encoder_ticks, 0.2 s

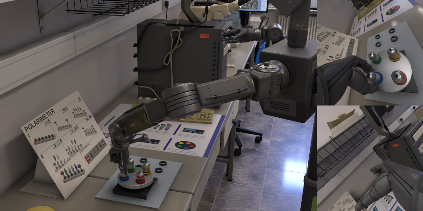R joints 7 43 33 139 70 -68 91, 442 -272 471, 48 86 -16, 87 -49 -6, 81, tips 13 -10 103, 18 89 104, 3 90 105, -11 90 102, -24 88 86. L joints 92 70 -125 84 113 -36 -40, 487 416 100, -16 13 -98, -76 62 20, 31, tips 13 -17 105, 20 -61 105, 6 -61 105, -8 -34 52, -18 -33 47. Torso joints 778. Base. Camera -402 1450 871, 54 -76 -36, -81 -58 0
2124,2535,2421,3633,2841,1274,3082,81,13,-10,103,18,89,104,3,90,105,-11,90,102,-24,88,86,3098,2842,631,3007,3337,1634,1598,31,13,-17,105,20,-61,105,6,-61,105,-8,-34,52,-18,-33,47,778,0,0,2048

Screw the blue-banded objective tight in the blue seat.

2121,2532,2421,3634,2839,1275,3080,81,13,-10,103,18,89,104,3,90,105,-11,90,102,-24,88,86,3086,2876,652,3113,2929,1665,2300,30,13,-18,105,20,-61,105,6,-60,105,-8,-34,53,-18,-33,48,780,0,0,2048
